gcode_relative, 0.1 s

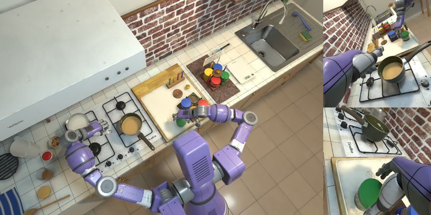R 442 -170 99, 0 0 -100, 71 71 0, 88, tips 15 -4 125, 24 98 126, 6 98 125, -10 40 66. L 558 333 299, 0 -10 -100, -31 95 -9, 0, tips 65 -95 80, 23 -80 105, 5 -84 111, -13 -79 106. Base. Camera 114 193 1411, 34 -20 -92, -51 -86 1

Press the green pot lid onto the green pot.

T1 G91 G1 X-8.6 Y-9.0 Z3.7 A-2.1 B2.1 C0.0 S87.9
